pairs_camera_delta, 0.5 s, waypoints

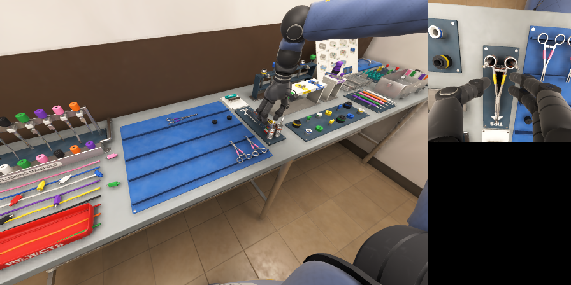R 253 -107 763, 0 71 70, -90 31 -31, 38, tips 0 -31 176, 15 30 178, -15 29 178. Base. Head -14 44. Camera 538, 0 -71 -70

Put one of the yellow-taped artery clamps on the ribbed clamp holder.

position x=+0 y=+5 z=+6 rotation rx=+0.1 ry=+0.0 rz=+0.0 grip=-5 thumb thumb_x=+0 thumb_y=+4 thumb_z=+1 index index_x=+0 index_y=-5 index_z=+0 middle middle_x=+0 middle_y=-4 middle_z=+1 | head pan=+0.1 tilt=+0.0
